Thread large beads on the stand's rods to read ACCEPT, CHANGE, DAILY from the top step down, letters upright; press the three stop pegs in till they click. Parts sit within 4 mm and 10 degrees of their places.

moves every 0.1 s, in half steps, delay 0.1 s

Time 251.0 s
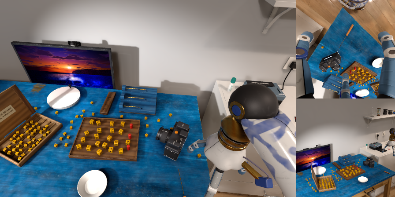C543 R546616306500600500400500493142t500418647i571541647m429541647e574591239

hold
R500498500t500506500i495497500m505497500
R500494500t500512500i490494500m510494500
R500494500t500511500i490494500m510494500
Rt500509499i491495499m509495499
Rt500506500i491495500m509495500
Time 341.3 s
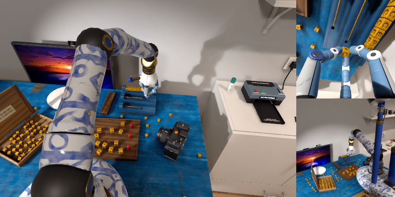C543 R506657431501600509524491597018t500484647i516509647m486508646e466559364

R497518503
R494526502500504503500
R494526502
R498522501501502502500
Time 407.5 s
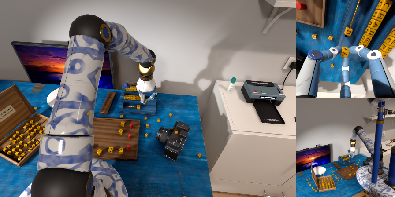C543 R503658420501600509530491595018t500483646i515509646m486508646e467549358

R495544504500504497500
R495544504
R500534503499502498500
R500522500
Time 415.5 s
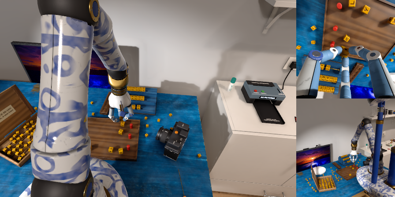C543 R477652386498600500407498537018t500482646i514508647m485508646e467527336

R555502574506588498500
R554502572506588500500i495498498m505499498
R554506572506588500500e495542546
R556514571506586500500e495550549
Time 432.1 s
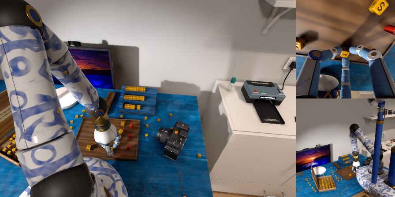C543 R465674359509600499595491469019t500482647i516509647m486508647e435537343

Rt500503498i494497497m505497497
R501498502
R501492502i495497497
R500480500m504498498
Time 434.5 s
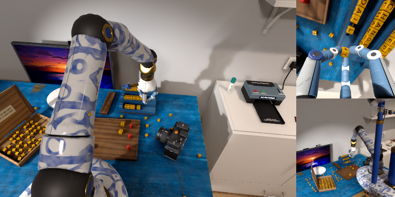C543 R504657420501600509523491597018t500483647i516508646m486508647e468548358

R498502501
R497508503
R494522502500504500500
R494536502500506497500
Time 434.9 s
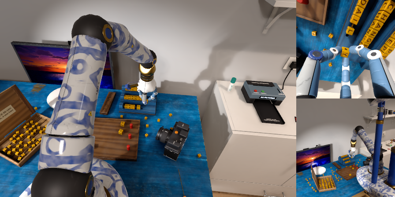C543 R503659420501600509523491597018t500483646i516508646m486508646e468549358

R494544502500506497500
R494544502500504497500
R497534503
R497522503500502500500
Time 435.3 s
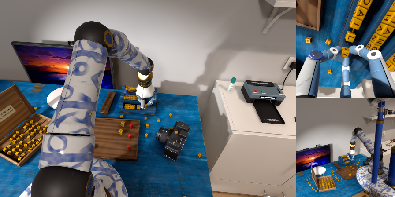C543 R502668421503600509527491596018t500483647i516508646m486508646e467554361

R494510500
R490502501i495498498m504498498
R486500502
R483500502
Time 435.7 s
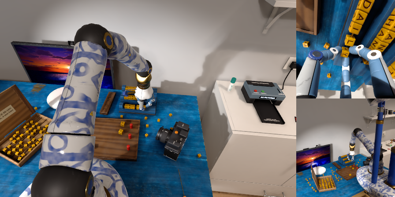C543 R501670421503600509527491596018t500483646i516508646m486508646e467556362

R480498501
R482498500
R487500500
R493500501
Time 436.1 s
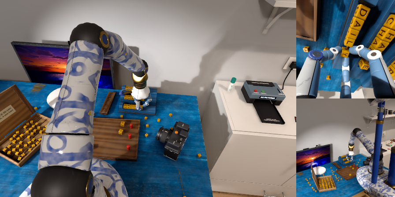C543 R497670421503600509527491596018t500483646i516509646m486508646e464555362

hold
hold
hold
Rt500502499i498499499m502499499
Rt500499500i499500500m501500500
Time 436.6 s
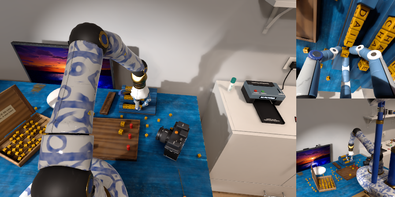C543 R496670421503600509527491596018t500483646i516509646m486508646e464555362

Ri501500500m499500500
Rt500498500i501501500m498501500
Rt500498500i502501500
hold
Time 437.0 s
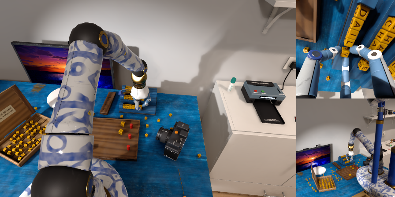C543 R496670421503600509527491596021t500481647i517509647m485509647e464555362

Rm499501500
hold
R500500500500500503500
R500498500501502507500
R504496499502502514500e527500498
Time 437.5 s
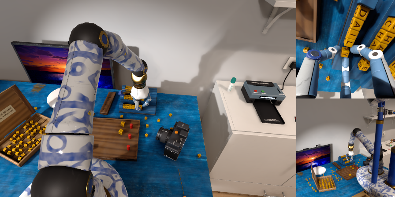C543 R496670421502600509527491596024t500480647i518510647m484510647e464555362

R505496496502504527500m499501500
R506496498502506536500
R507494499502506536500
R504496499502504530500
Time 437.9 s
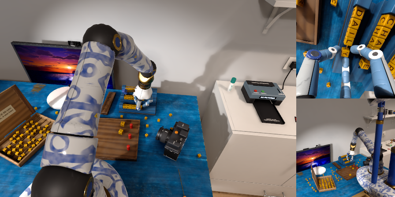C543 R496669421485598510532495595025t500480647i518510647m483510647e474556361

R500496500501502523500
R496496501500502513500
R492500499
R487500500
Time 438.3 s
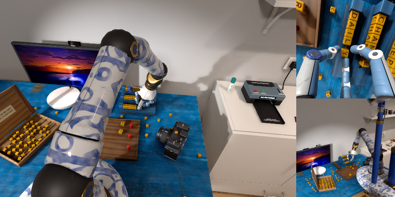C543 R496668421469594511534500594025t500480647i518510647m483511647e483558360

R486500502
R487500500
R492500499
R494500500
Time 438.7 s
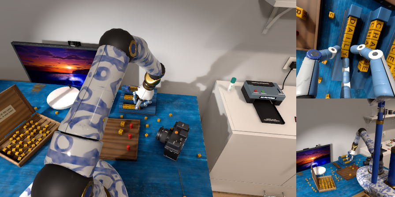C543 R493669421469594512535500594025t500480647i518510647m482511647e482557360

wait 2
Rm501499500
hold
Rm502499499
hold
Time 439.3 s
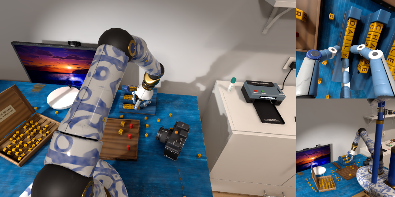C543 R493669421469594512535500594027t500480647i518510647m481511647e481557360

hold
Rm502499499
R500496500m503499499
R500486500
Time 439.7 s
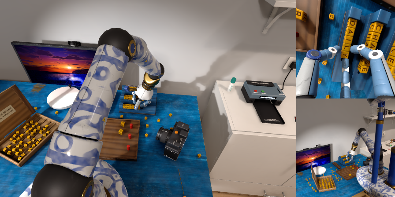C543 R493669421469594511535500594026t500480647i518510647m481511647e481557360

R499478498500498500500
R498474494502492499500
R496476480503480492500m501499500
R489486454506460482500m499500501
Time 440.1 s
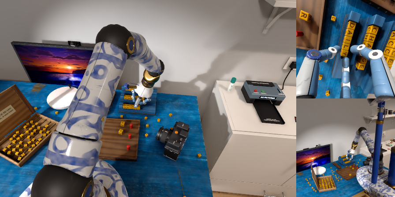C543 R492664420469595511530499595025t500480647i518510647m483510646e481554359

R481494432508440475500
R476500420506426471500
R478506416504422468500
R478514419498424470500
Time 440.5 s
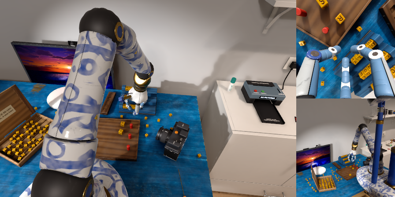C543 R489663405485599506482492598025t500480647i518510647m482510647e475543353

R480516430496434477500e456478488
R486510456495458485500e468488493
R495504478496480493500e483494499
R498500491497492497500e493498501
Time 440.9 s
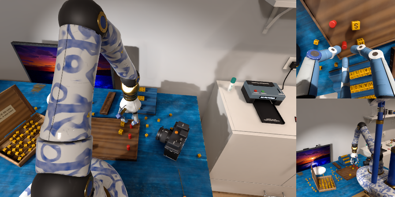C543 R485666392499600501444499583025t500480647i518510647m482510647e467538349

Re497500500
R500500500
hold
R501502502
R501506502
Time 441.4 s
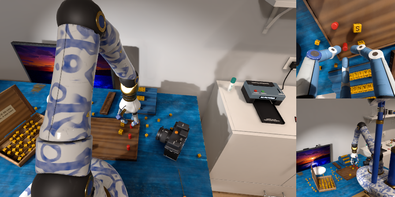C543 R485666392500600500443500582025t500480647i518510647m482510647e466537349

R502512499
R502520499
R502524499
R500518500
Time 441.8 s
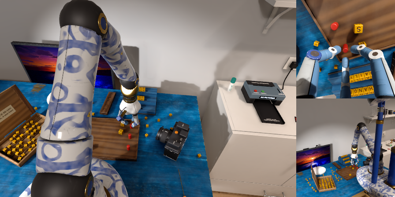C543 R486669392500600500443500582025t500480647i518510647m482510647e467539351

R500510500
hold
hold
Rt500502500i498499500m502499500
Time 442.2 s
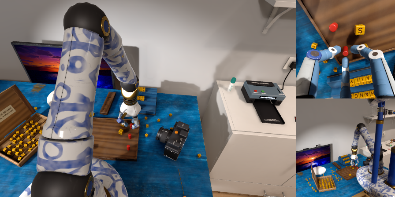C543 R486672392500600500443500582025t500480647i518510647m482510647e468541352

Rt500505500i495498500m505497500
Rt500505500
Rt500505500i495497500m505497500
Rt500505500i495497500m505497500
Rt500505500i495497500m505497500
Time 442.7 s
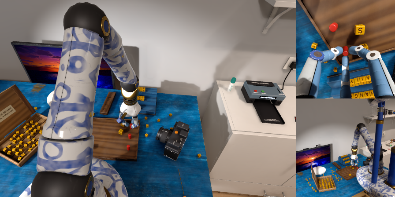C543 R486672392500600500443500582015t500485647i514508647m487507647e468541352

Rt500501500i499499499m502499499
Rt500504497i494496496m506496496
Rt500508495i489493493m511494493
Rt500511494i485492491m515492491
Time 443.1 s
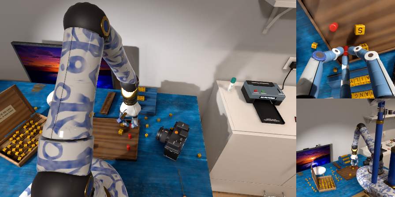C543 R486671392500600500443500582011t500487647i512507647m489506647e468541352

Rm514493492
hold
Ri487492492
R500492500
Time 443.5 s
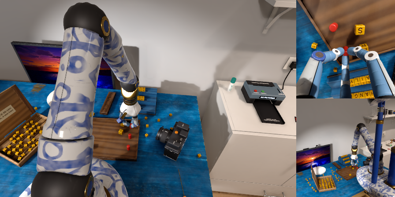C543 R486672392500600500443500582009t500488646i511506646m490506646e468541352

R500480500
R503452503500498500500
R506424513500494500500
R517410541500480500500
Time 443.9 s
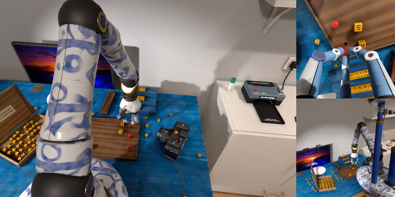C543 R486664392500600500442500581009t500488646i511506646m490506646e467537349

R529412573500466500500
R538440599500454500500
R543470614500444500500
R546490618500442500500e537574561
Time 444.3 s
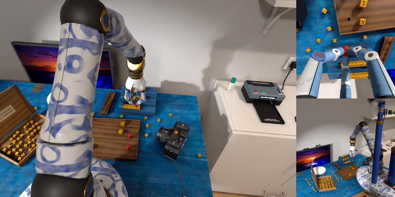C543 R493648409500600500421500561009t500488646i511506646m490506646e469536347

R546498618501442502500e536590564
R543502614503446500500e541604560
R541504602503450500500e540616553
R529504573503464500500
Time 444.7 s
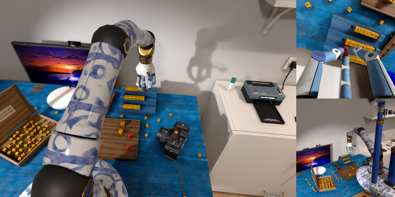C543 R502647435500600499403500523009t500488646i511506646m490506646e478555360

R517504541503480500500
R507502518503492500500
hold
hold
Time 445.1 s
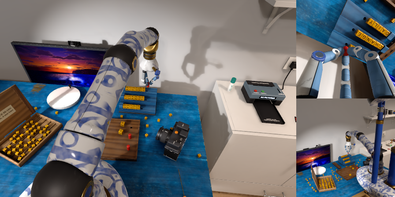C543 R506647443500600500400500509009t500488646i511506646m490506646e482571366

hold
R498502501
R497508503
R497516503503498500500
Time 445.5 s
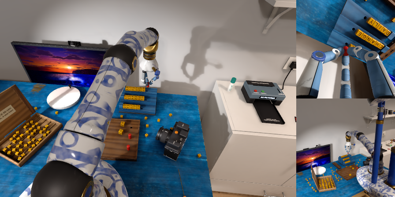C543 R505648443500600500400500510009t500488646i511506646m490506646e482571366

R494524502
R496522501
R498518501
R500512500
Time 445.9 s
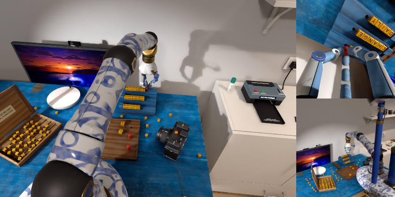C543 R504652443500600501400500509009t500488646i511506646m490506646e482572367

R500510500
R500508500
R500506500
hold
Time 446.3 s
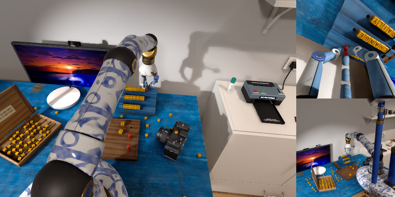C543 R505654443500600501400500509009t500488646i511506646m490506646e482573367

hold
R500504500t500512494i484492491m516491490
R500506500t500517490i478488485m522487484
R500512500t500518490i477487485m523487484
R500516500i477487484
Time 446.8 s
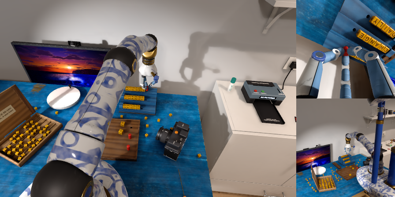C543 R505654443500600501400500509008t500489645i511506646m490505646e482573367

R500520500
R500524500
R500524500
hold
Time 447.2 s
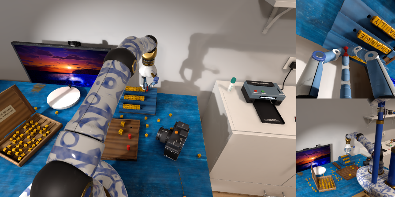C543 R505656443500600502400500509008t500489645i510506645m490505646e482574367

hold
R500514500t500516491i479488486m522488485
R500512500t500514492i481489488m519489487
R500506500t500513493i483490489m518490488
R500500500t500512494i484491490m517491490
R500498500t500511494i485491491m516492490
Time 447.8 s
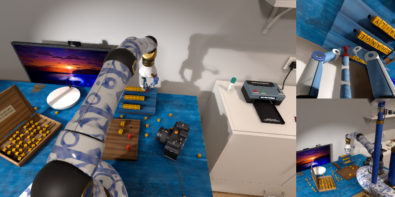C543 R505656444500600501400500509008t500488646i511506646m490505646e482575367

R500496500m515492491
Rt500511495i485492492
Ri486492492m514492492
Rt500510495
Rm514493492
Rt500508496i489494494m511494494
Rt500503499i496498498m504498498
Rt500499500i501500500m499500500
Rt500499500i501501500m499501500
Rt500498500i501501500m499501500
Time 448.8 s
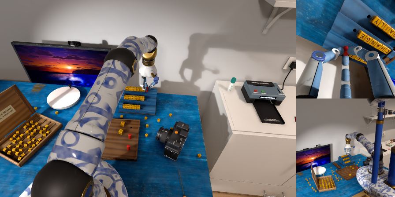C543 R505656444500600501400500509012t500486647i512507647m488506647e482574367

Rt500498499i502501499m498501499
Rt500496499i503502499m497502499
Rt500497500
Ri502501500m497502500
Rt500499501i501500501
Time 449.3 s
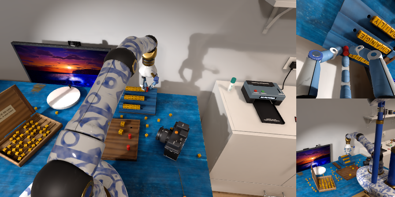C543 R505656444500600501400500509018t500483646i515509646m486508646e482574367

R499498498m499501501
R499490498
R500482497
R498476491
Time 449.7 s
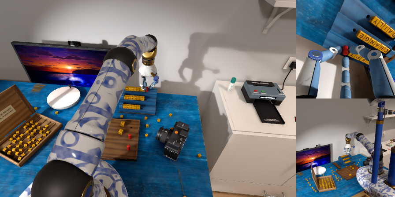C543 R504654443500600501400500509021t500482647i516509647m484509647e482573367

R495476478500496500500
R485484449500492500500
R475492416500488500500
R468496393499484498500
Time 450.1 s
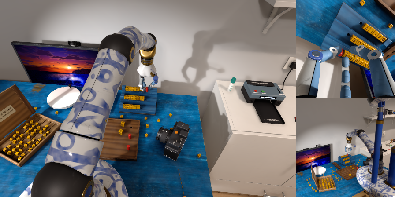C543 R502651435500600502400499505021t500482647i516509647m484509647e481562363

R466500381497482500500
R465512377497482500500
R465526377497482500500
R465544377497482500500
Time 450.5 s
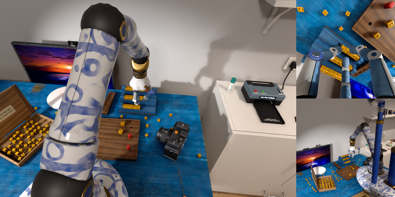C543 R495652409500600502400501491021t500482647i516509647m484509647e477540349

R465558380496482501500e492474475
R467554386496482501500
R471540399497484500500
R481522432498490501500
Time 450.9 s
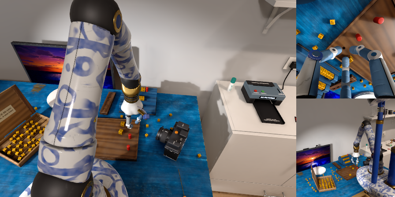C543 R487664384500600501402501478021t500482647i516509647m484509647e476533342

R490508464498496501500
hold
hold
R500500500
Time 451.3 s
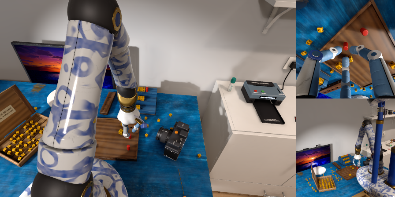C543 R485666377500600501403500475021t500482647i516509647m484509647e476531340

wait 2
R500504500
R502510499
R502518499
R500524500
